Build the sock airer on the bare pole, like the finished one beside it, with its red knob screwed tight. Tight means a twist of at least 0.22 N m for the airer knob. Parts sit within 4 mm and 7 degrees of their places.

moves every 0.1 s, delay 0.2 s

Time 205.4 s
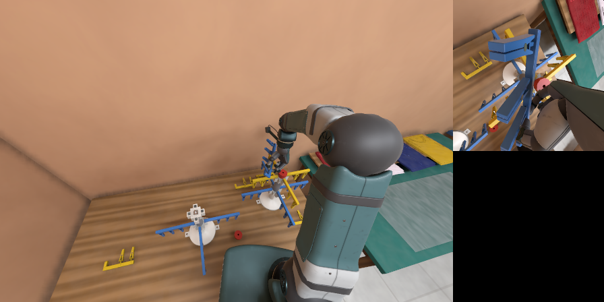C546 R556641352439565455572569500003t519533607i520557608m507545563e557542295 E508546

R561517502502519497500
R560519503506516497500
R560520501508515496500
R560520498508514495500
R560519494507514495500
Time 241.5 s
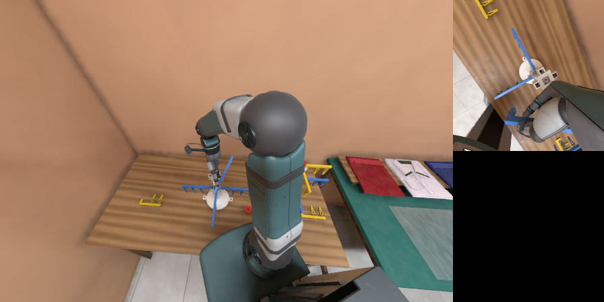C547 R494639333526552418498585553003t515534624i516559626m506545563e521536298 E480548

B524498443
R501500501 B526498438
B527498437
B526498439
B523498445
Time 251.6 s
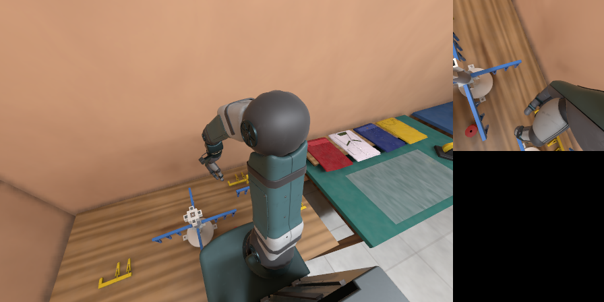C547 R497651347543578454446563556014t515526624i515568625m506543574e522536298 E480548

R513494500499504500500
hold
hold
hold
hold
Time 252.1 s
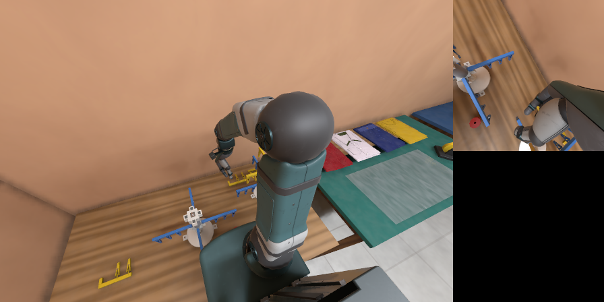C547 R505648348538578450451563560014t515526624i515568625m506543574e527534293 E480548

hold
B498500500
R500500500500501500500 B491500500
B480500500
R501499498500500500500 B469500499
B460500499
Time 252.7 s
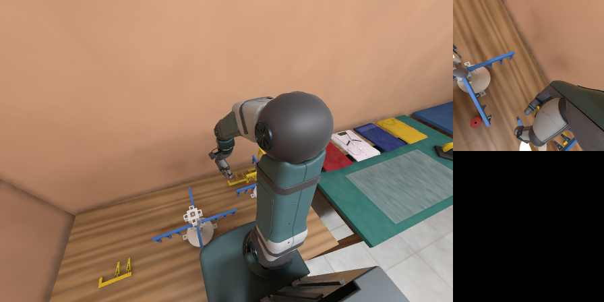C547 R505648347538577449452563560014t515526624i515568625m506543574e527534293 E480548

R500500499 B452500499
B445500499
B440500498
B435500499
B432500499
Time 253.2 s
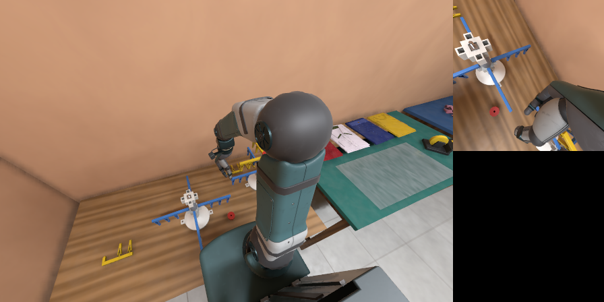C547 R505648347538577449452564560014t515526624i515568625m506543574e527534293 E480548

B432500500
B433500500
B435500500
B439500499
B444500500
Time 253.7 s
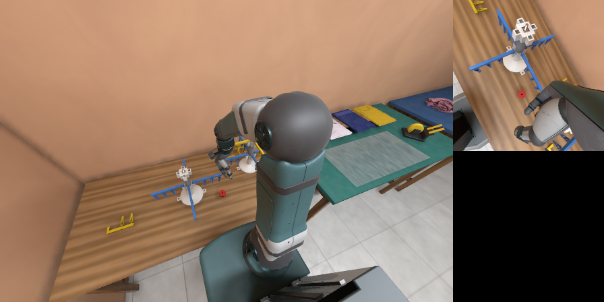C547 R505648348538577450452563560014t515526624i515568625m506543574e527534294 E480548

B451500500
B460500500
B469500500
B479500500
B489500500
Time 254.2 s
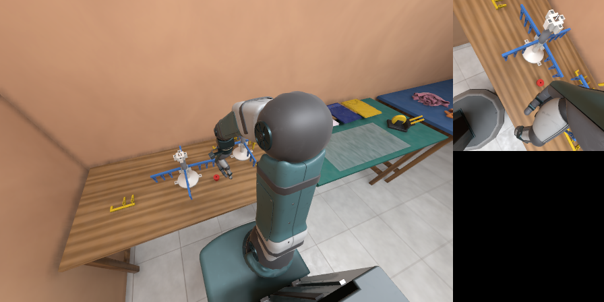C547 R505648348538577450452563560014t515526624i515568625m506543574e527534294 E480548

hold
hold
hold
hold
R502500502500501500500t500498500i500501500 B500500500
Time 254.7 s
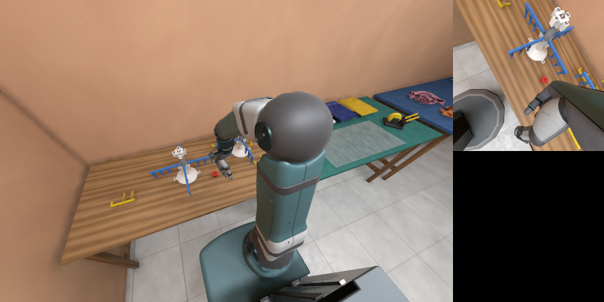C547 R505648347538577449452563560014t515526624i515568625m506543574e527534293 E480548

R509502513500504500500i500502500
R518504526500508500500
R527506536500512500500
R535508540500514500500
R543510542500515500500
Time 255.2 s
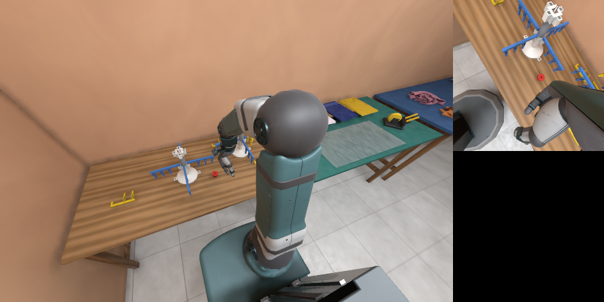C547 R509648353535577447455563563017t515525624i515569625m506543574e527535298 E480548

R550512542501516500500
R553515539502516500500
R554518536503514500500
R553523534505511500500
R550529534507509499500
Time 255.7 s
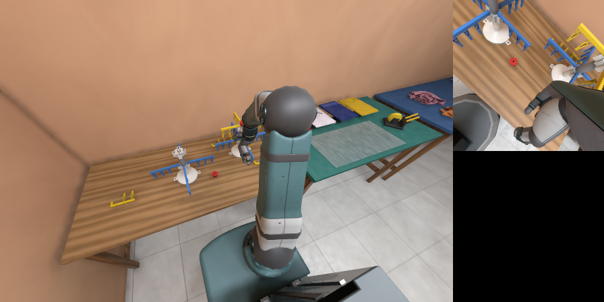C547 R532654374519577439475563573017t515524624i515569625m506543574e533542315 E480548

R545535534511505498500
R539540534514501497500
R530544535517497496500
R522547536520494494500
R515548537523491492500
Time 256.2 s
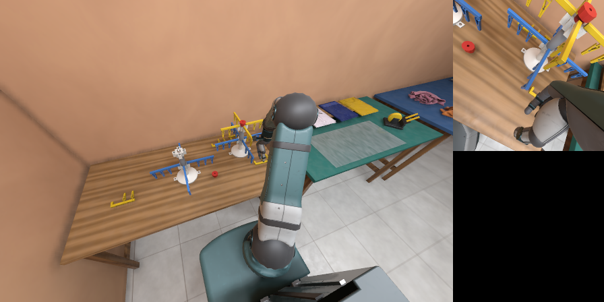C547 R556671393512585449487552584017t515524624i515569625m506543574e545554330 E480548

R509546537525489490500
R505540533525488489500
R504534527524490489500
R502525520520492491500
R500517514515494492500
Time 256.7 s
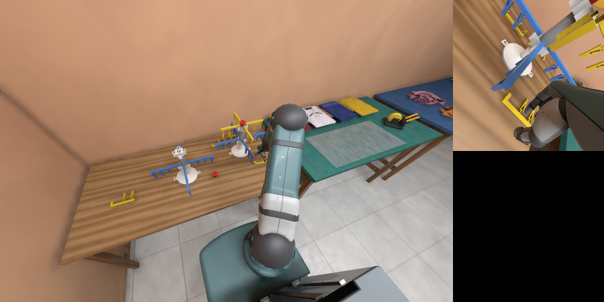C547 R565695414530595488477519596017t515524624i515569625m506543574e548568342 E480548

R499509507509496495500
R499503502
hold
hold
R499511501
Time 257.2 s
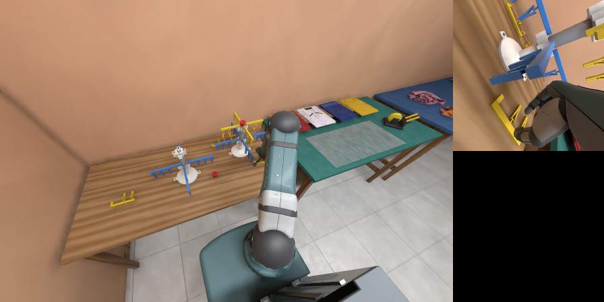C547 R566703421540591513469500595017t515524624i515569625m506543574e549576348 E480548

R499521502
R500525502
R500522501
R499516500
R499511500
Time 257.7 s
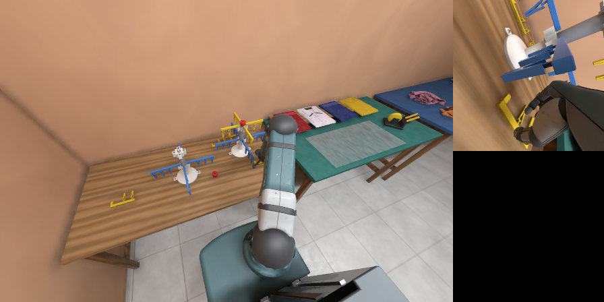C547 R566710422540591513469500595017t515524624i515569625m506543574e549582350 E480548

R500508500
R500506500
R500503500
hold
hold
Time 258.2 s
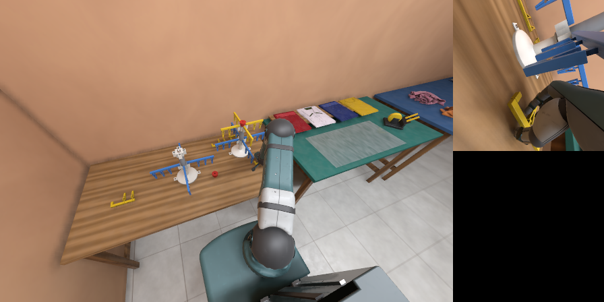C547 R566717422540591513469500595017t515524624i515569625m506543574e550587353 E480548

Rt500505500i500495500
hold
Ri500495500
Rt500504500i500494500
Ri501493499
Rt500503500i501493499
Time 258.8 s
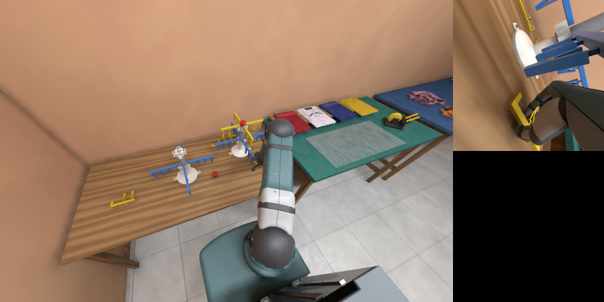C547 R566717422540591513469500595011t515529624i515567626m506543574e550587353 E480548

Rt500503500i501493499
Rt500504500
Rt500504500i500495500
Rt501500500i500499500
Rt501506498i501493498m500500499
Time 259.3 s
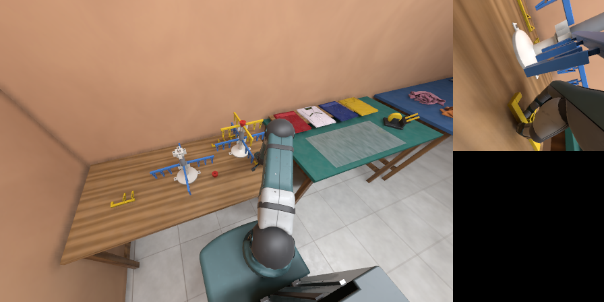C547 R566717422540591513469500595004t515533624i516560626m506543574e550587353 E480548

Rt501512496i502487495m500500497
Rt501516494i503483493
Rm500500497
Rt501516495i503484494m500500497
Rm500500497
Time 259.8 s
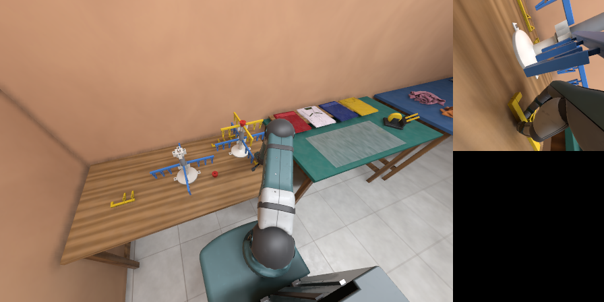C547 R566717422540591513469500595001t515535624i516558625m507543572e550587353 E480548

Rm500500497
Rm500500497
hold
R500497499m500500497
R500489499
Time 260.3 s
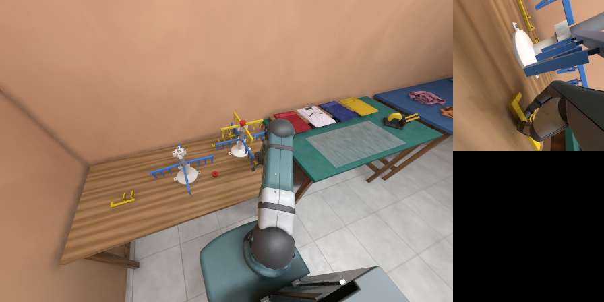C547 R566717422540591513469500595001t515535624i516558625m507544567e550587353 E480548

R500477501t502513496i502486495m500501497
R500469502t501508498i501491497
R501461504t501506499i500492498
R502453507t501506498
R502446509
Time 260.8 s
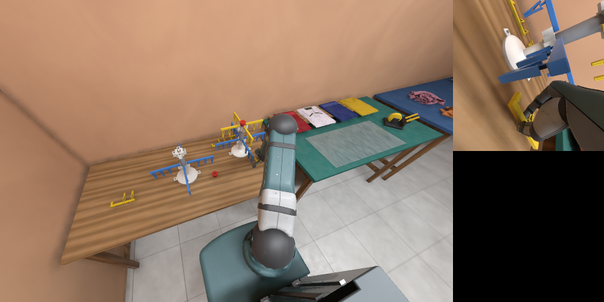C547 R566706422540591513469500595002t515534624i516558625m507545563e549580350 E480548

R502440508t501507498
R501436505
R500434502t501508498i501492497
R495435500500497498500t502510497i502490496
R488436498499493496500t502512496i502489496
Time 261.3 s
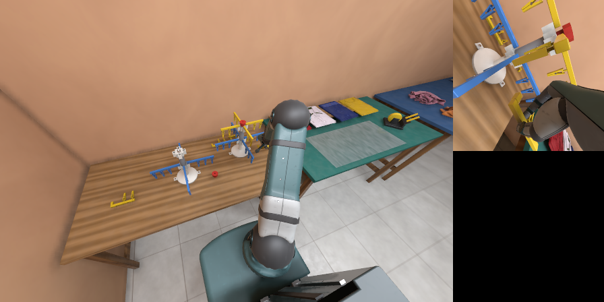C547 R566675426540591513469500595003t515534624i516558626m507544563e547561337 E480548

R477441498499488493500t502514496i502488496
R465447499499481489500t501515495i502486495
R456457501500476485500t502516495i503484494
R449468503501472483500
R445479504501470482500
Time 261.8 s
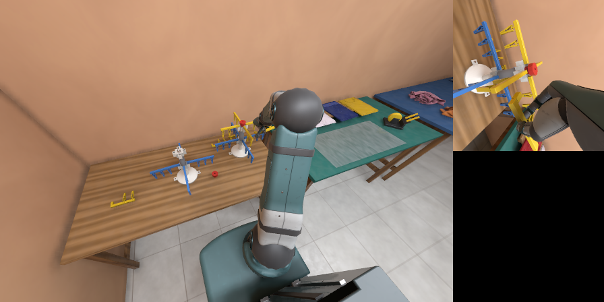C547 R555643426548585523449506586002t515535624i516558625m507544563e540545320 E480548

R443485504501470481500
R443488503503470481500
R442488501504471482500
R440488498504471482500
R440487496505470481500
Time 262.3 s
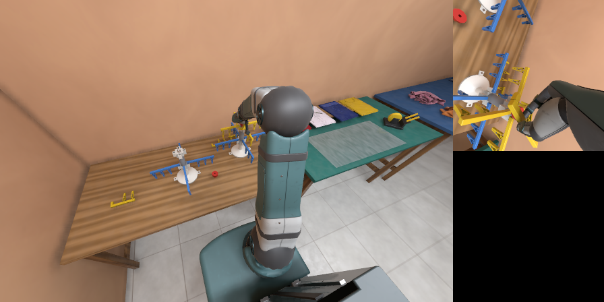C547 R526632428554564555417528548002t515535624i517558626m507545563e531542314 E480548

R440487494506470481500
R439487491507471482500
R439486488508471482500
R438486485509471482500
R439488483509472483500
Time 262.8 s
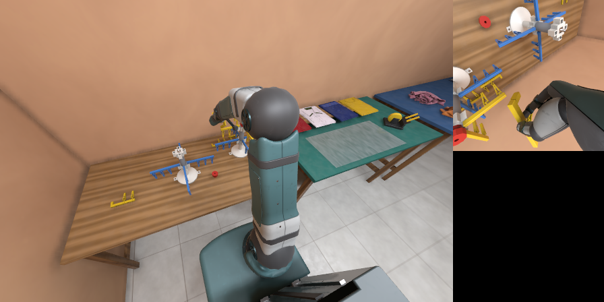C547 R494624426533541585417555506002t515535624i517558626m507545563e523540310 E480548

R439491481510472483500
R440496478511472483500t503516494
R441503475512472484500
R443511472512473485500
R446519470512475486500
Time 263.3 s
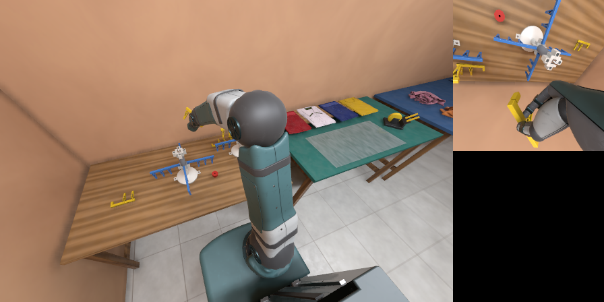C547 R461619417493518598444580481001t515535624i517558626m507545563e517540305 E480548

R450525469512476487500
R453530467512477487500
R458532465512478488500t503515495i501483493
R464530465511480490500
R471526469509484492500
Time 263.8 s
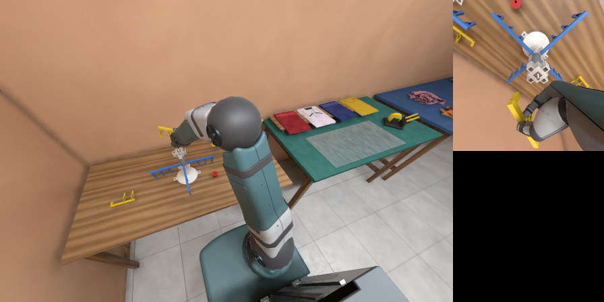C547 R433631400453504588475595483001t515535624i517558626m507545563e507543306 E480548

R478523475508487494500
R485520483505491496500
R493518491502496498500
R498513496t502513496i502487495m500501500
Rt502508498i501492497
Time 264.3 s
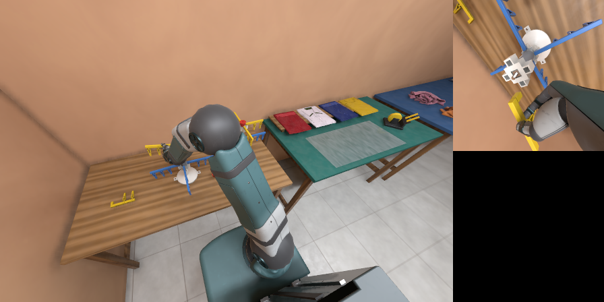C547 R420643387433499575490599493002t516535624i516558625m507544563e498548308 E480548

Rt502506498i501493498
Rt501507498
hold
R502500501t500507498
R505501502499501499500
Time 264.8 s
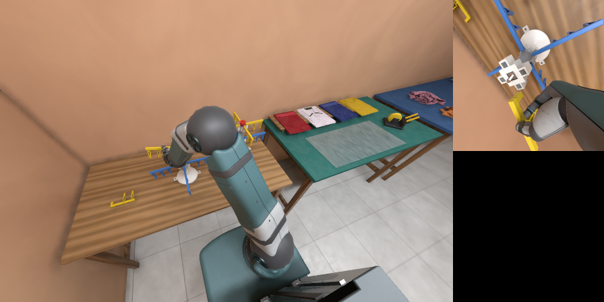C547 R420646387433499574490599493003t517534624i516559626m507545563e496549309 E480548

R507502502
R508503502499501499500
R505503503
R501503503
R498504503
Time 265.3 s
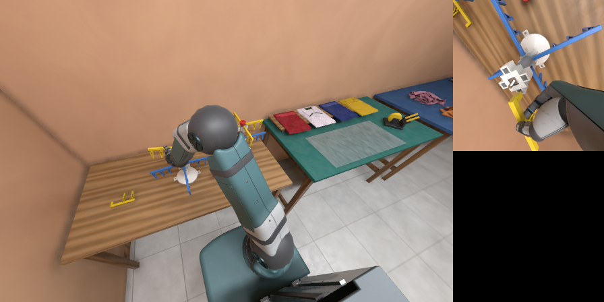C547 R423647388434501575491599491003t516534624i516559626m507545563e497549310 E480548

R497503502
R498502501
R500502499
R501502498
R502501498
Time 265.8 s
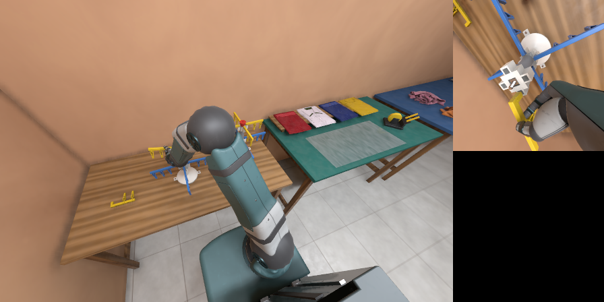C547 R422648389434501575491599491003t516534624i516559626m507545563e496550311 E480548

R501501498
hold
R501502499
R501503499
R501503500t499506498
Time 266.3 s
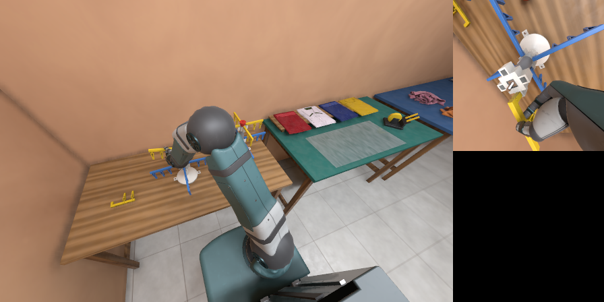C547 R422649388434501575491599491003t516534624i516559626m507545563e496550311 E480548

Rt500508498i501491497
Rt502510497i502490496
Rt502512497i502489496
Rt502514496i502488496
R500502499t503516495i503485495
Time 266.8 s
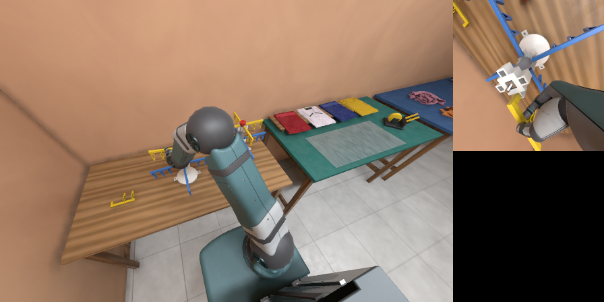C547 R422650388434501575491599491003t515533624i516557625m507545563e496551311 E480548

R500504498t503517494i503484494
R499505498500499500500
R499504499
R499503500
R500502499
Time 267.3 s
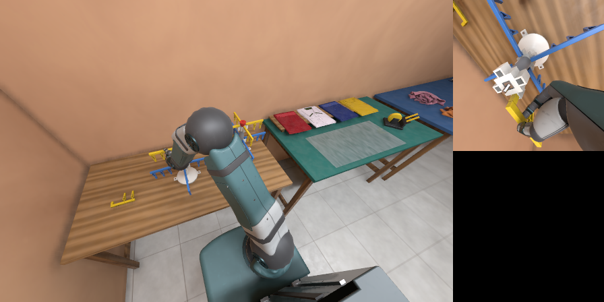C547 R422652387434501575491599492002t514534624i517557625m507545563e495551311 E480548

R502502498
Rt504514496i501486495
R502500500t504508498i500491497
R502501502t503507498i500493497
R501501502t503507498
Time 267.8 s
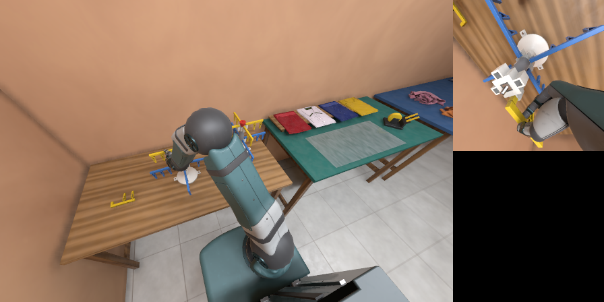C547 R422652386434501575492599491002t515534624i516558626m507545563e494552312 E480548

R499501501i501493498
R499501500t502510497i501492497
Rt502508498i501493498
hold
hold
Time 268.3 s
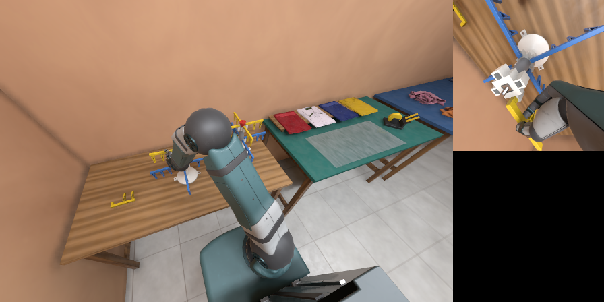C547 R422653387434501575492599491003t516534624i516558625m507545563e494552312 E480548

R500502499
R499504499
R499505499
R499505500
R500504499
R500504499
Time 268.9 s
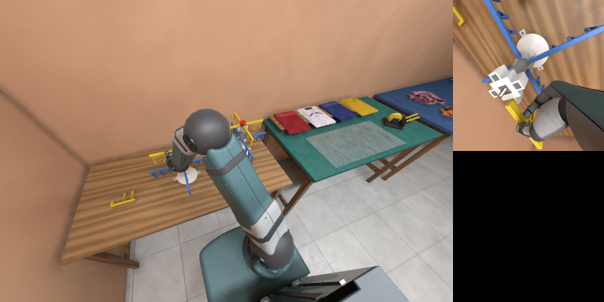C547 R422655386434501575491599491003t516533624i516558625m507545563e493553313 E480548

hold
hold
Rt502510497i501492497
R500500500t502508498i501493498
Rt502506498i501495498
Rt501502500i500498500
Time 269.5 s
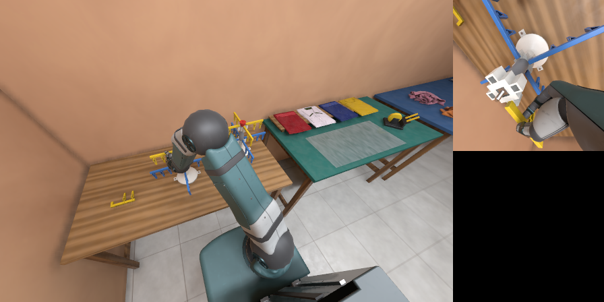C547 R422656386434501575491599491003t515533624i516558625m507545563e493554313 E480548

Rt500499500i500501500
Rt500497500i499503500
Rt500495500i499505500
Rt500493500i499509500m500498503
Rt501496500m500499504
